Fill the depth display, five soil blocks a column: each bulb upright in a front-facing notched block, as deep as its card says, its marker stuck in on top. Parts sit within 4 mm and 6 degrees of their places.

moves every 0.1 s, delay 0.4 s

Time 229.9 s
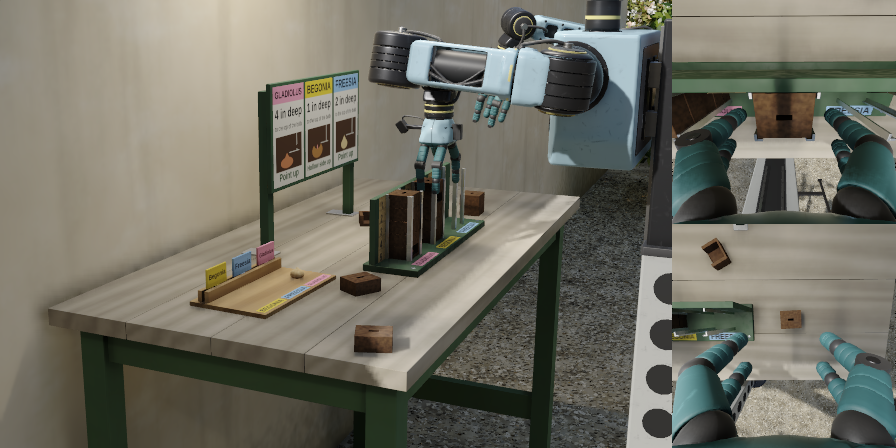C514 R590566781476596511542500591074t519455631i519545631m481545631r481455631e678529779 L553591711501600500544500590075t519546631i519455631m481434627r481567628e526525640

Lm500495498r500505498
Lm500495498r500505498
L500498499m500495498r500504498
L500493499m500495498r500504498
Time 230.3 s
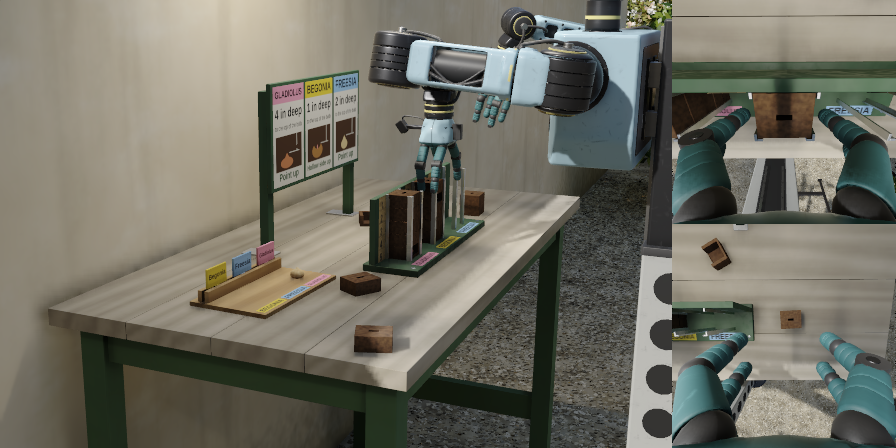C514 R590566781476597511542500591074t519455631i519545631m481545631r481455631e678529779 L553591711501600500544500590070t518543631i519457631m481426625r481576624e526525640

L500486497m500495498r500504498
L496478486501500501500m500495497r500504498
L490472473501500502500m500494496r500504498
L481470453502500503500m500494496r500504498
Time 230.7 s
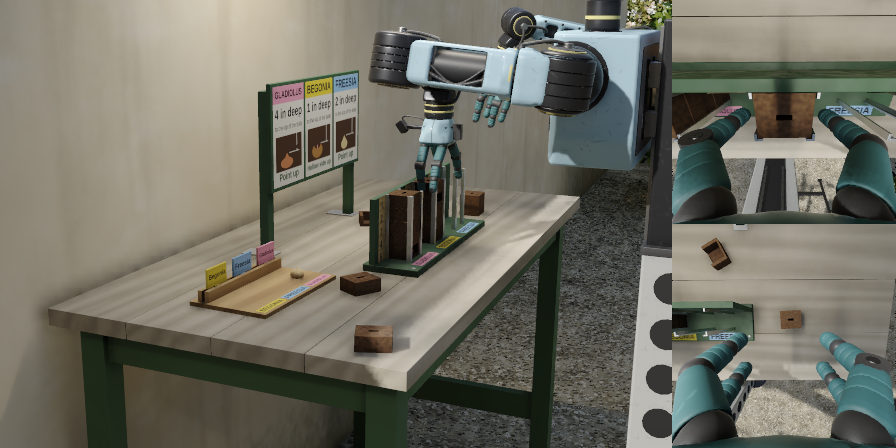C514 R590566781476596511542500591074t519455631i519545631m481545631r481455631e678529779 L553591711501600500544500590070t518543631i519457631m481419622r481581622e526525640

L475470438502500504500r500504497
L472471429502500505500m500496497r500505496
L471472426501500505500e503490419
L471474425501500505500e512494417
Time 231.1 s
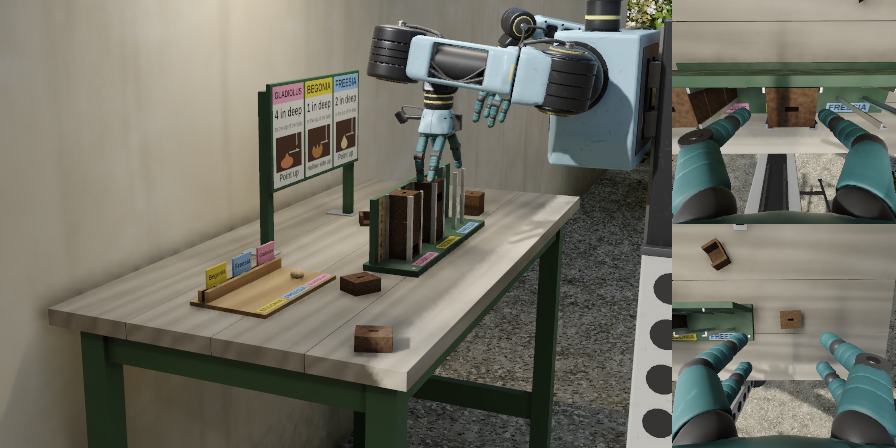C514 R590566782476597511542500591074t519455631i519545631m481545631r481455631e678529779 L551585708499600501544500590070t518543631i519457631m481414620r481586620e525522635

L470476425501499505500e521499416
L470481423501499505500e530508417
L469485422501499505500e540513419
L469490421500499505500
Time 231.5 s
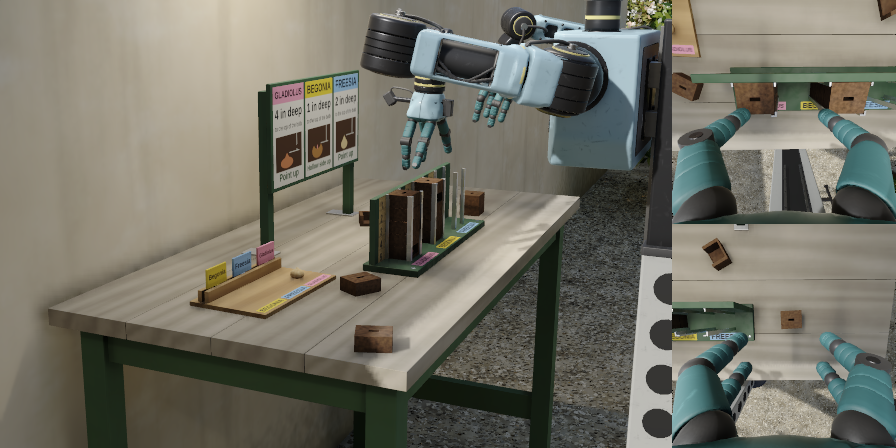C514 R590566781476596511542500591074t519455631i519545631m481545631r481455631e678528779 L540573682493600505544498590070t518543631i519457631m481409616r481591616e524517602

L469494421501499506500
L469498421501499506500
L470500423501500506500
L473501430500500505500
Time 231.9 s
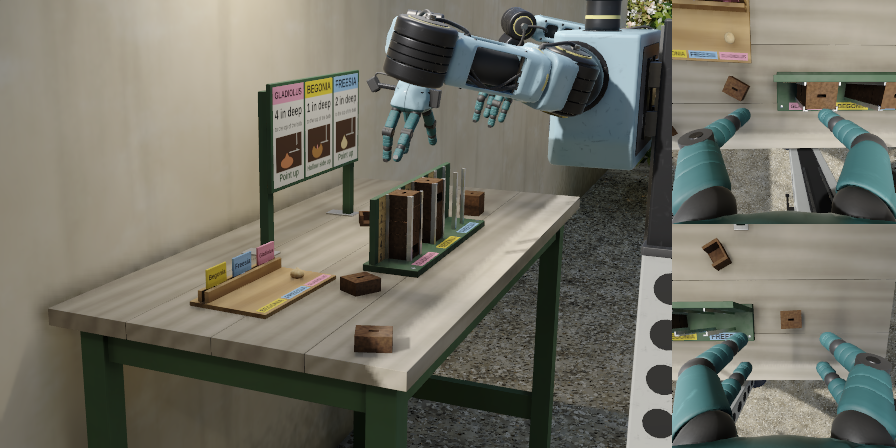C514 R590566781476596511542500591074t519455631i519545631m481545631r481455631e678528779 L529567657487599508543498590070t518543631i519457631m481408615r481592615e537521572

L477501440500499504500
L483500455500499504500
L489500470
L494500484
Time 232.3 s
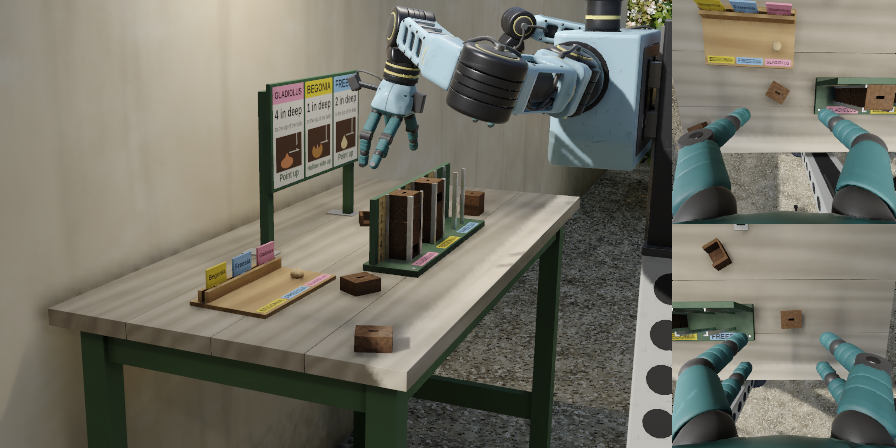C514 R590566781476596511542500591074t519455631i519545631m481545631r481455631e678529779 L518566630481597511543498590070t518543631i519457631m481408615r481592615e558531554

hold
hold
hold
L501500499
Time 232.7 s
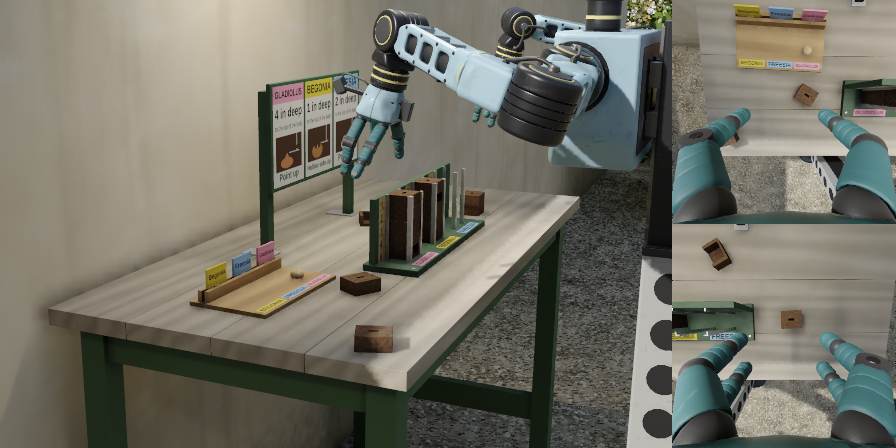C514 R590566781476597511542500591074t519455631i519545631m481545631r481455631e678529779 L512566616477597512543499590070t518543631i519457631m481408615r481592615e567534550

B500500499
B500498491
B501495476
B502491459
B502488446
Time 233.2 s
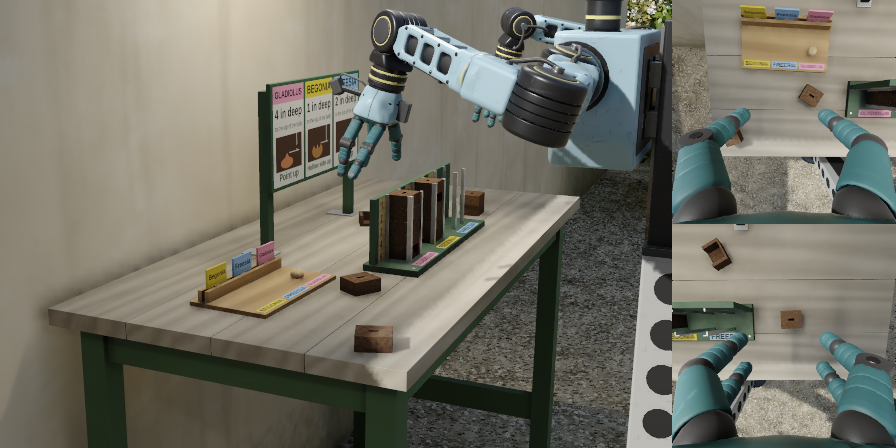C514 R590566781476597511542500591074t519455631i519545631m481545631r481455631e678529779 L511566615477597511542500591070t518543631i519457631m481408615r481592615e568534549

B502485436
B502484430
B502484429
B501486434
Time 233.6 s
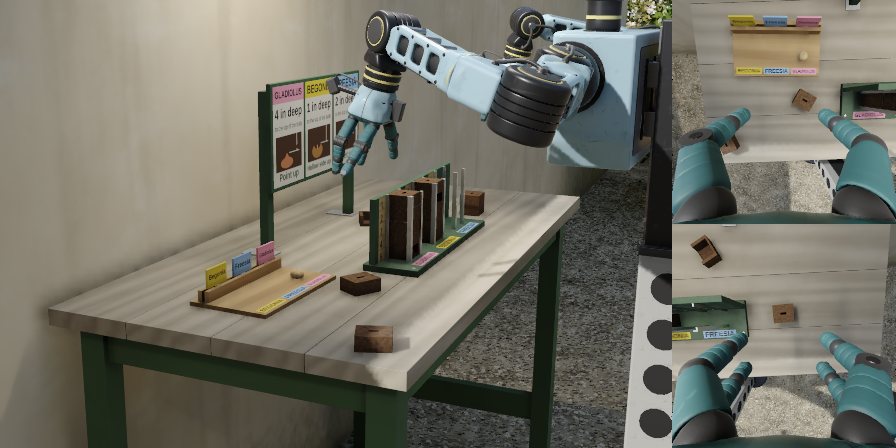C514 R598565785477596513548499588074t519455631i519545631m481545631r481455631e686529777 L509566623477597513548499588070t518543631i519457631m481408615r481592615e562534555

B501488444
B501491457
B501494473
hold
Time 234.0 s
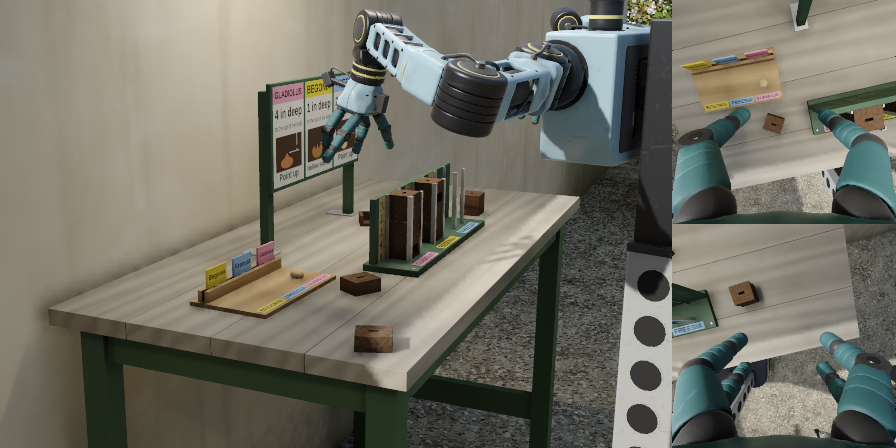C514 R625566796480597517564500577074t519455631i519545631m481545631r481455631e709529771 L506566654480597517564500577070t518543631i519457631m481408615r481592615e545534577

hold
hold
hold
hold
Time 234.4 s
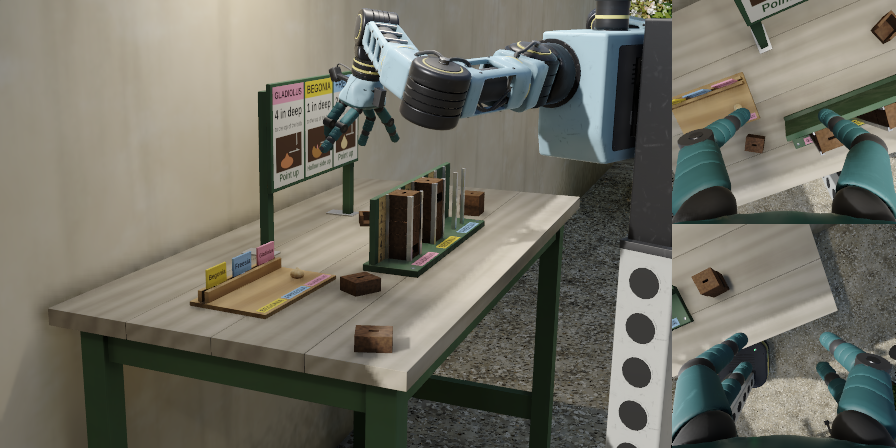C514 R644566799482596519573500568074t519455631i519545631m481545631r481455631e724529763 L508566674483597519574500568070t518543631i519457631m481408615r481592615e536534592

hold
R496503499500499501500t500501500i500498500m500497501r500501500
R488508497501497502500t500505500i500492500m500491500r500507500
R476517494502494504500t500502500i500498500m500498500r500502500
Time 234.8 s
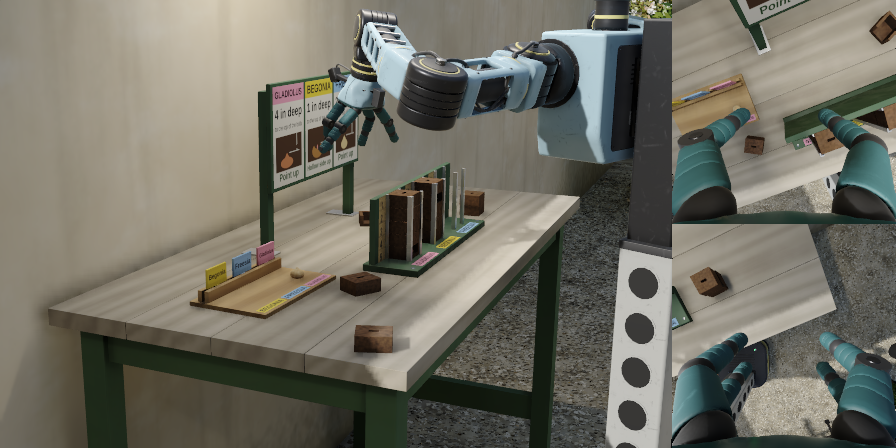C514 R644566799483596520574500568074t519455631i519545631m481545631r481455631e725529763 L508566674483597519574500568070t518543631i519457631m481408615r481592615e536534593

R464526491503492506500t500505500i500493500m500493500r500507500
R451535489504489508500t500499500i500502500m500502500r500499500
R441541487505486509500t500499500
R435545486506485511500
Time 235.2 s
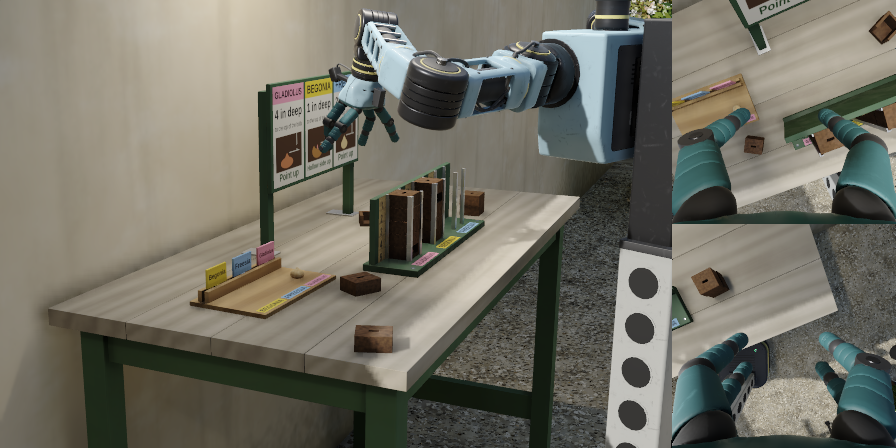C514 R643567799481596520573500569071t519456631i519543631m481543631r481456631e724529764 L508566674483597519574500568070t518543631i519457631m481408615r481592615e536534593

R433546485506485511500m500502500
R434547485507485512500
R435546485507485512500
R441541486507487511500
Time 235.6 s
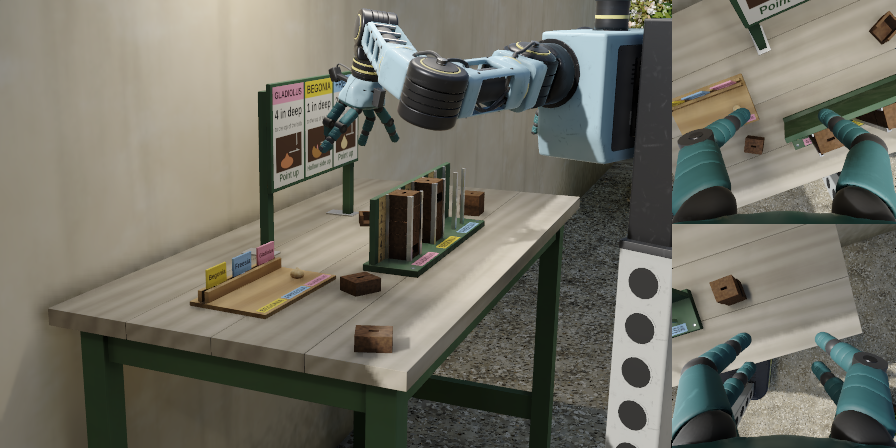C514 R627578796472594521564502577067t519458631i519541631m481541631r481459631e718530772 L508566674483597519574500568070t518543631i519457631m481408615r481592615e536534593

R449535488507489509500e460521517
R463526490506492507500e470515511
R476518493504494505500e480510506
R488513496e490509502
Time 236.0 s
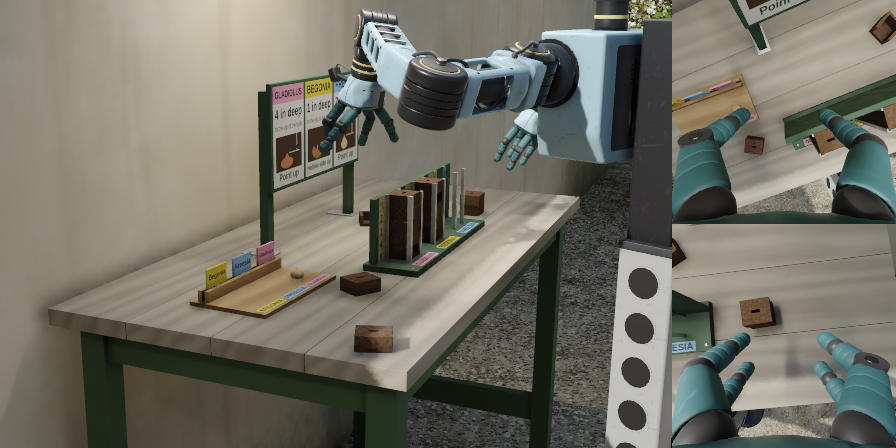C514 R603594792458588521549503587069t519457631i519543631m481542631r481458631e703537783 L508566674483597519574500568070t518543631i519457631m481408615r481592615e536534593

R496512499501499502500
R500511500
R501508500
R501505500
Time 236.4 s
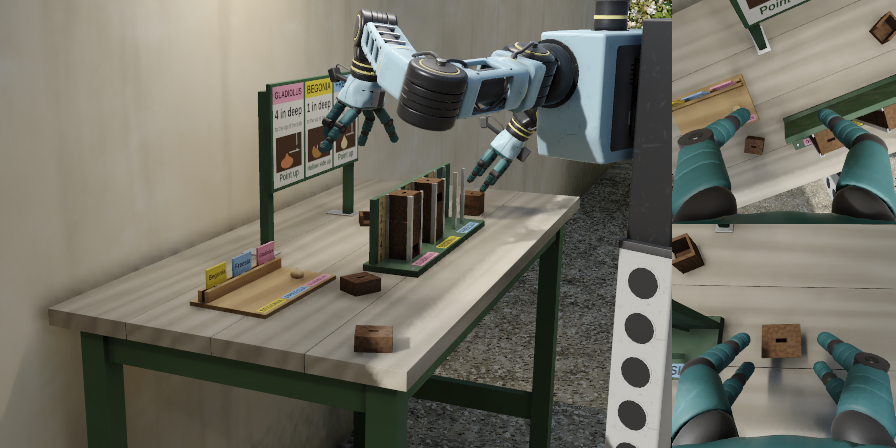C514 R588605788449583522539500592069t519457631i519543631m481542631r481457631e691544788 L508566674483597519574500568070t518543631i519457631m481408615r481592615e536534592

hold
R501501500
hold
hold
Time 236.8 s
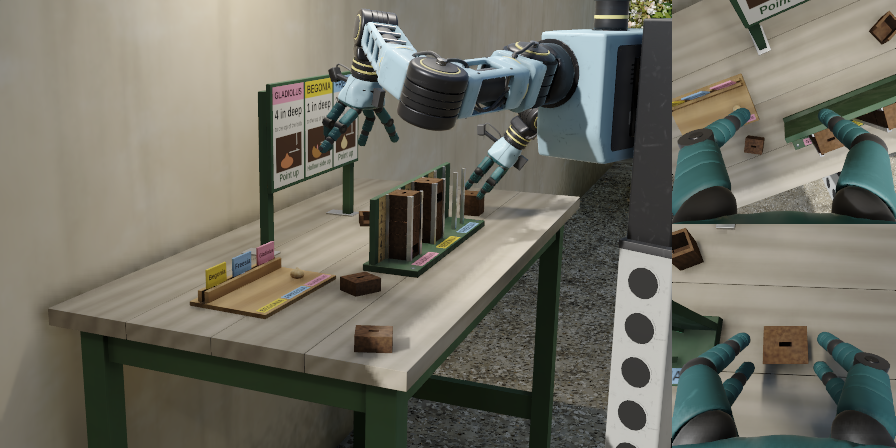C514 R587609788447582522538500592069t519457631i519543631m481542631r481457631e689546788 L508566674483597519574500568070t518543631i519457631m481408615r481592615e536534592

hold
R501504499
R502509499
R502512499
R502512499
R501510499
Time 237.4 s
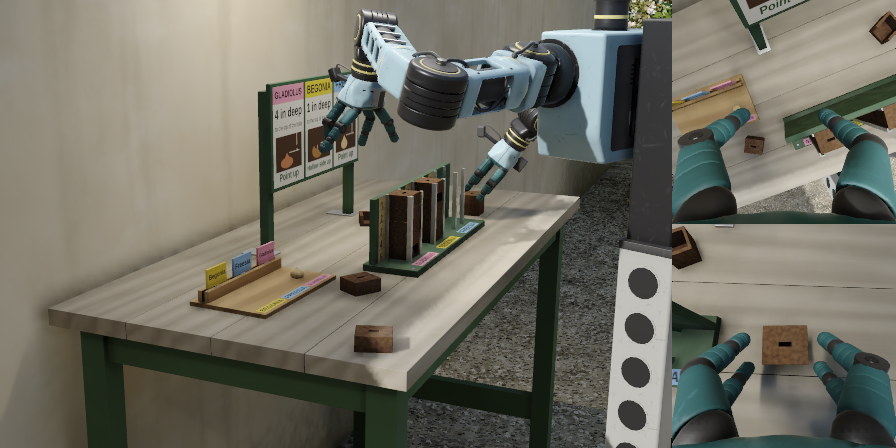C514 R587609788447582522538500592069t519457631i519543631m481542631r481457631e689546788 L508566674483597519574500568070t518543631i519457631m481408615r481592615e536534592

R501509499
R501506500
R501504500
hold
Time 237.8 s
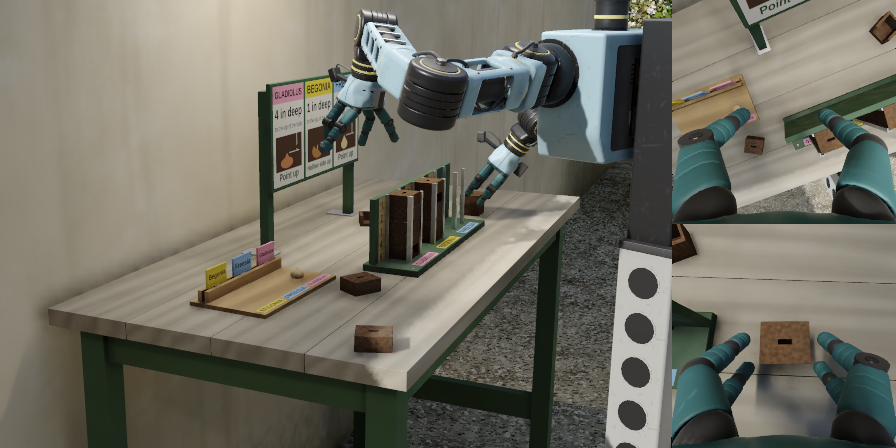C514 R587613788447582522538500592069t519457631i519543631m481542631r481457631e689547788 L508566674483597519574500568070t518543631i519457631m481408615r481592615e536534592

R501501499
hold
hold
hold
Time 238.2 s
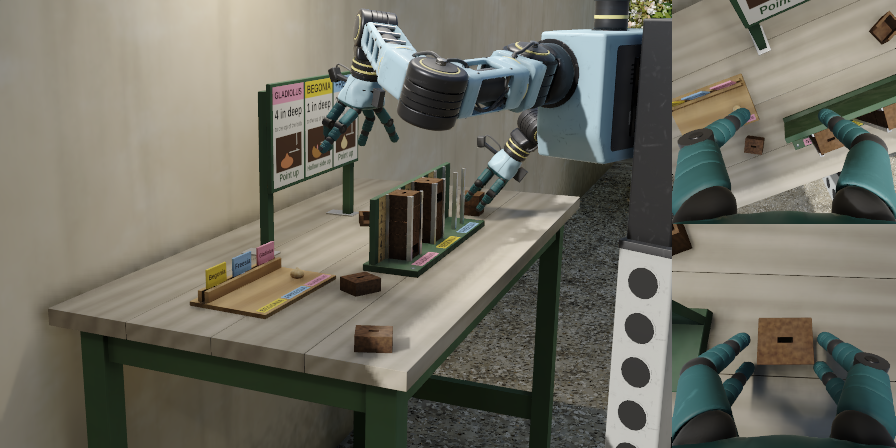C514 R587616788447582522538500592069t519457631i519543631m481542631r481457631e689549788 L508566674483597519574500568070t518543631i519457631m481408615r481592615e536534592

Rt500510500i500490500m500508500r500491500
Rm500509500
Rm500515498r500485498
Rm500515497r500485497
Rt500503500i500495499m500515496r500485496
Rt500505500i500493499m500514496r500485495
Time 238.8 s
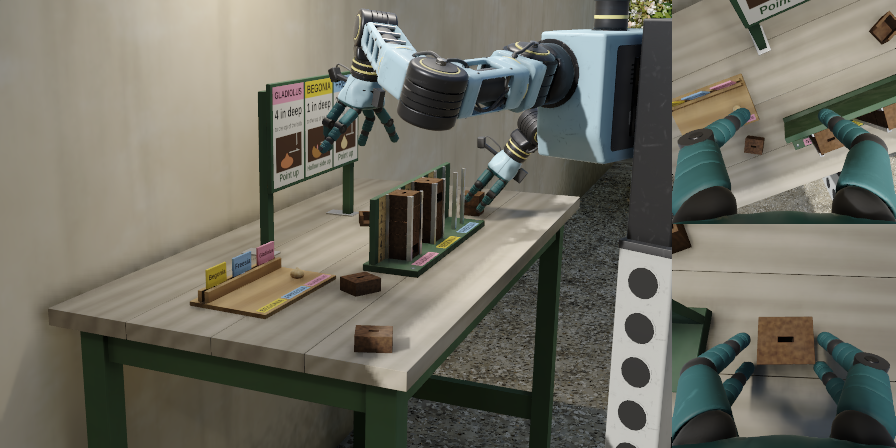C514 R587616788447582522538500592066t519459631i519541631m481543631r481456631e689549788 L508566674483597519574500568070t518543631i519457631m481408615r481592615e536534592

Rt500506500i500491499m500511497r500488496
Rt499507500i500489499m500509498r500491497
Rt499507499i500488498m500507497r500493497
Rt499508499i500486498m500507498r500494498
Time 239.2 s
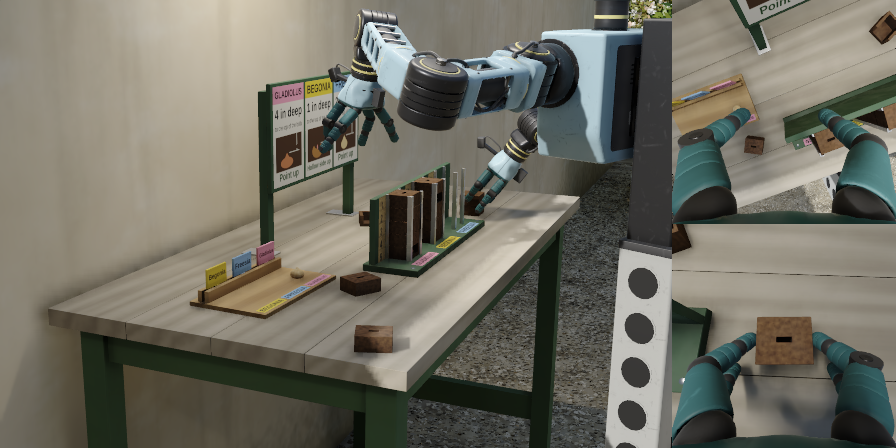C514 R587616788447582522538500592053t519466631i519535631m481562628r481438629e689549788 L508566674483597519574500568070t518543631i519457631m481408615r481592615e536534592

hold
hold
R501494500
R501486498
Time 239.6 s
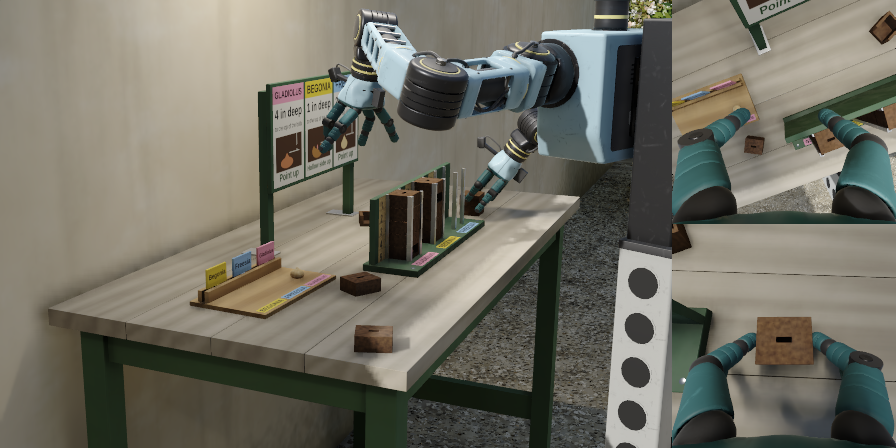C514 R587616788447582522538500592051t518467632i519534631m481573625r481427625e689549788 L508566674483597519574500568070t518543631i519457631m481408615r481592615e536534592

R499473491
R496463480
R492454463
R489451449
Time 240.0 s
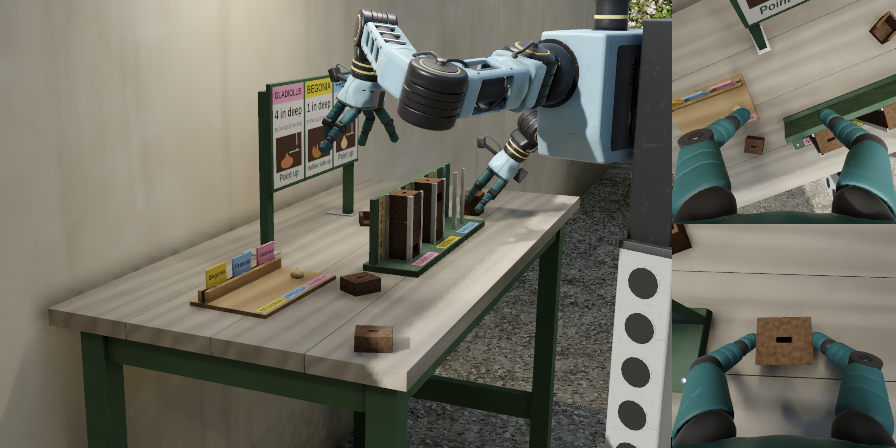C514 R587616788447582522538500592051t518467632i519534631m481577624r481423624e689549788 L508566674483597519574500568070t518543631i519457631m481408615r481592615e536534592

R487449439e463495510
R486449436e450494510
R484450435e436494507
R480456437499501499500e425494502
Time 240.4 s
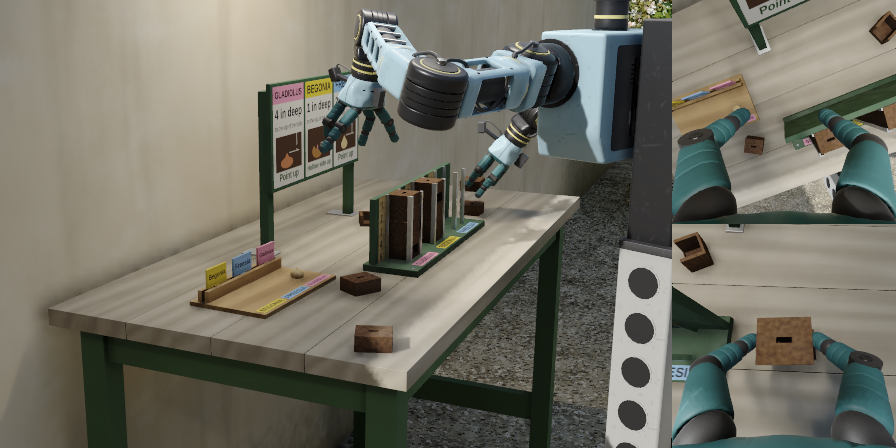C514 R586604782447582522538500592051t518467632i519534631m481577624r481423624e688546789 L508566674483597519574500568070t518543631i519457631m481408615r481592615e536534592

R472470445498502497500e420496495
R466486456498503495500e423495488
R469498471498502494500e442498486
R477504483498501496500e464501488
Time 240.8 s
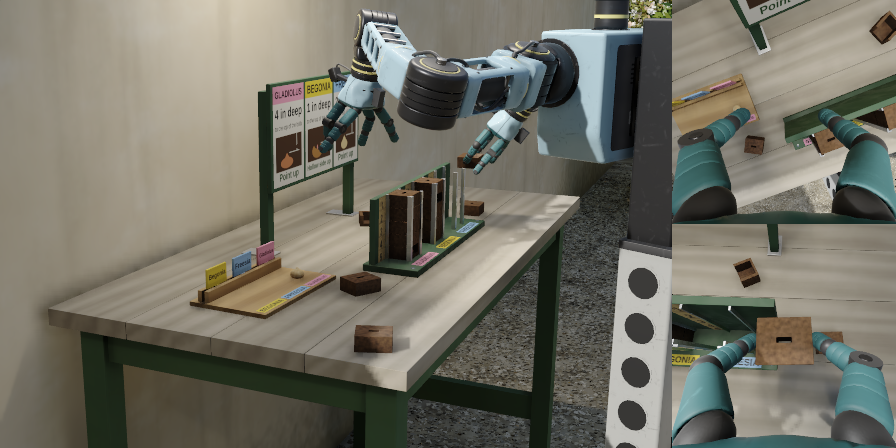C514 R581587761447582522538500592051t517467632i519534631m481577624r481423624e673544792 L508566674483597519574500568070t518543631i519457631m481408615r481592615e536534592

R488508493
R497511498
R501510500
R501508500
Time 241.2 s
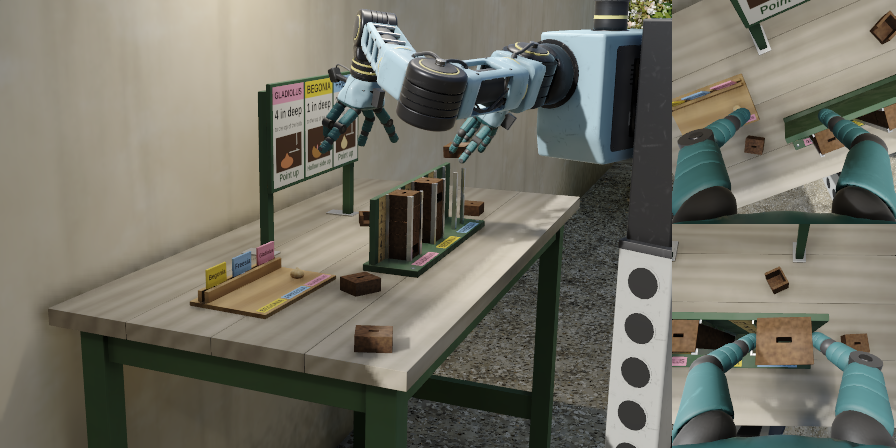C514 R570580745452585522541500591051t517467632i519534631m481577624r481423624e647543789 L508566674483597519574500568070t518543631i519457631m481408615r481592615e536534593

R501505499
R501503499
hold
hold
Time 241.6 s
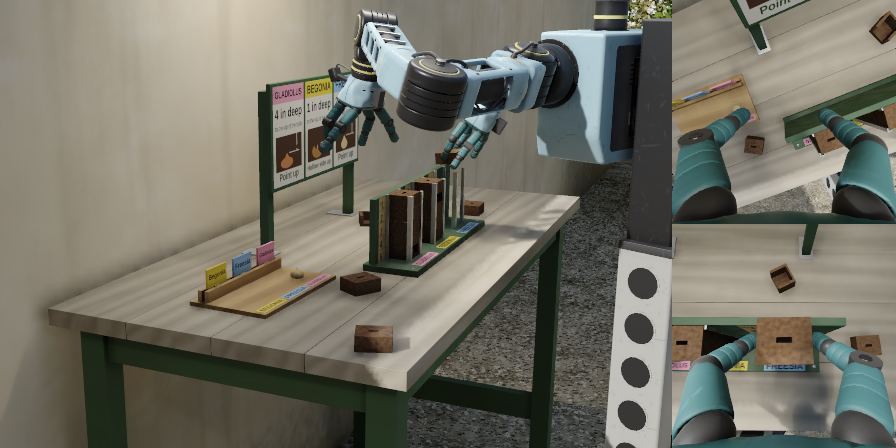C514 R567583743453586521541500591051t517467632i519534631m481577624r481423624e643545788 L508566674483597519574500568070t518543631i519457631m481408615r481592615e536534592

hold
hold
hold
hold
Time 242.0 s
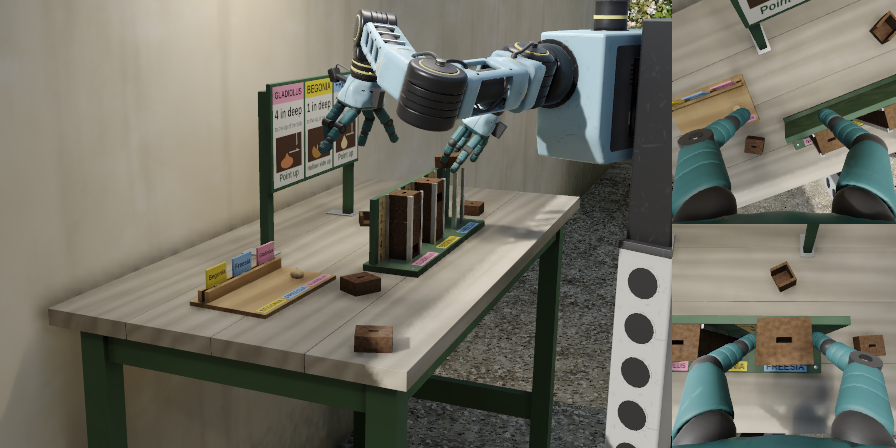C514 R567585743453586521541500591051t517467632i519534631m481577624r481423624e643545788 L508566674483597519574500568070t518543631i519457631m481408615r481592615e536534592

R502500501
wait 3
R502501500500502500500
R502503500500503500500
R502505501
R501506501
R501506501501501503500
